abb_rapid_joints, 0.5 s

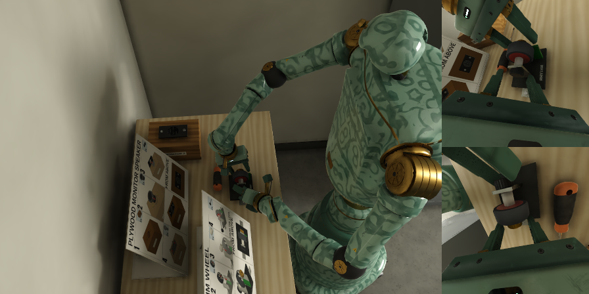R joints 60 15 -86 61 107 -100 -14, 434 -108 60, -29 0 -96, 96 1 -29, 50. L joints 24 24 -62 88 42 -25 129, 431 -18 64, 46 -70 -54, -76 0 -65, 50. Torso joints 448. Base. Camera 477 757 1415, 1 -59 -81, -100 4 -5
T_ROB_R: MoveAbsJ [60.1,15.1,-85.7,61.1,107.4,-99.6,-13.5], vmax, fine, tool0;
T_ROB_R: g_MoveTo 50.2;
T_ROB_L: MoveAbsJ [24.1,23.5,-61.9,87.7,42.5,-25.4,129.2], vmax, fine, tool0;
T_ROB_L: g_MoveTo 49.9;
Set_torso [448.1];
Set_base [0.0,0.0,0.0];

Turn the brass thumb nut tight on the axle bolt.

T_ROB_R: MoveAbsJ [66.3,22.1,-85.3,72.2,115.5,-107.0,-6.4], vmax, fine, tool0;
T_ROB_L: MoveAbsJ [27.0,32.8,-60.8,99.6,47.6,-31.4,134.4], vmax, fine, tool0;
Set_torso [446.6];
Set_base [0.1,0.0,0.0];
